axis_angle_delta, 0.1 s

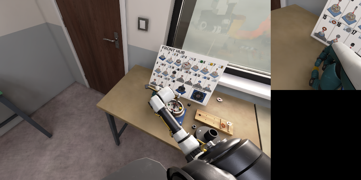R 486 -387 21, 28 20 -94, 69 -72 5, 2, tips 17 34 106, 18 58 108, 6 43 67, -10 41 59, -21 41 54. Base. Head -27 46. Camera 68 -41 653, 61 -31 -73, -45 -89 0

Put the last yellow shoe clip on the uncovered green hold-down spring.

position: -0.2 1.0 3.2; rotation: 0.01 0.00 1.00 12.9; gripper: 0.0; thumb: 0.0 0.3 -0.1; index: 0.0 -0.3 -0.1; middle: 0.0 0.0 0.0; ring: 0.0 0.0 0.0; little: 0.0 0.0 0.0
base: 0.0 0.0 0.0
